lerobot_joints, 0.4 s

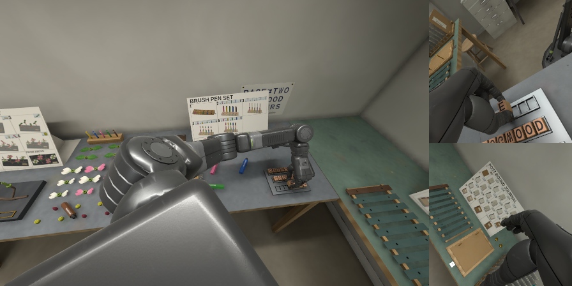R joints -7 119 22 99 108 -62 21, 445 -413 479, 0 0 -100, 100 0 0, 96, tips 15 -12 123, 21 106 124, 4 106 125, -13 107 122, -28 104 102. L joints 47 23 -42 64 81 -92 -88, 477 139 71, 0 0 -100, 38 92 0, 6, tips 15 -33 124, 15 -61 125, 6 -45 63, -10 -43 56, -22 -42 51. Torso joints 381. Base. Head 57 48. Camera 36 63 671, 36 56 -75, 83 -55 0
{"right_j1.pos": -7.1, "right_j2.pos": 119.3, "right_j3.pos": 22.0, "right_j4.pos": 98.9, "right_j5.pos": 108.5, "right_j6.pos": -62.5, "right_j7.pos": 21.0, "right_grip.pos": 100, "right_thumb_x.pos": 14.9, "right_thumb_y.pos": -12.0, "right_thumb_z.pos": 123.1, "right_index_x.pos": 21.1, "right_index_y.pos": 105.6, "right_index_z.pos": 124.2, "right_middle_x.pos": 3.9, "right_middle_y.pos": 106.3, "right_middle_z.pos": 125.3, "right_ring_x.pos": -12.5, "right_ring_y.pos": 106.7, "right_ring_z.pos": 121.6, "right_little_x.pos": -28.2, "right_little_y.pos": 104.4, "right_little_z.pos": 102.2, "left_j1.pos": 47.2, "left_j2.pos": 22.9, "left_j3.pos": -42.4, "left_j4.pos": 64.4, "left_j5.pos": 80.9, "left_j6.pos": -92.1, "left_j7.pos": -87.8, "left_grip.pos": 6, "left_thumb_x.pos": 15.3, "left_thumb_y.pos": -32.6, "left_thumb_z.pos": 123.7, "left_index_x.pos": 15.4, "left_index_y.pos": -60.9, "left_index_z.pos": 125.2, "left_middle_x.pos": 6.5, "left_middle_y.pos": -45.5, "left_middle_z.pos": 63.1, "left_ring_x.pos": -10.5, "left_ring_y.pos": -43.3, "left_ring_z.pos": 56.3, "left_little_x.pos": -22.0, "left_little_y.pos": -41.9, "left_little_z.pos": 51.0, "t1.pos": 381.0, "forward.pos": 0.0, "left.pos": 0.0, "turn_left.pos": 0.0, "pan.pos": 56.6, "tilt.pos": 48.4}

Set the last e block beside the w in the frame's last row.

{"right_j1.pos": -7.1, "right_j2.pos": 119.3, "right_j3.pos": 22.0, "right_j4.pos": 98.9, "right_j5.pos": 108.5, "right_j6.pos": -62.5, "right_j7.pos": 21.0, "right_grip.pos": 100, "right_thumb_x.pos": 14.9, "right_thumb_y.pos": -12.0, "right_thumb_z.pos": 123.1, "right_index_x.pos": 21.1, "right_index_y.pos": 105.6, "right_index_z.pos": 124.3, "right_middle_x.pos": 3.9, "right_middle_y.pos": 106.3, "right_middle_z.pos": 125.3, "right_ring_x.pos": -12.6, "right_ring_y.pos": 106.7, "right_ring_z.pos": 121.6, "right_little_x.pos": -28.2, "right_little_y.pos": 104.3, "right_little_z.pos": 102.2, "left_j1.pos": 48.1, "left_j2.pos": 21.4, "left_j3.pos": -43.5, "left_j4.pos": 61.0, "left_j5.pos": 80.6, "left_j6.pos": -93.1, "left_j7.pos": -92.8, "left_grip.pos": 0, "left_thumb_x.pos": 19.2, "left_thumb_y.pos": -63.6, "left_thumb_z.pos": 109.3, "left_index_x.pos": 21.9, "left_index_y.pos": -30.1, "left_index_z.pos": 110.1, "left_middle_x.pos": 6.4, "left_middle_y.pos": -45.0, "left_middle_z.pos": 63.3, "left_ring_x.pos": -10.7, "left_ring_y.pos": -43.5, "left_ring_z.pos": 56.2, "left_little_x.pos": -21.6, "left_little_y.pos": -41.9, "left_little_z.pos": 50.9, "t1.pos": 381.0, "forward.pos": 0.0, "left.pos": -0.1, "turn_left.pos": 0.0, "pan.pos": 56.5, "tilt.pos": 48.4}
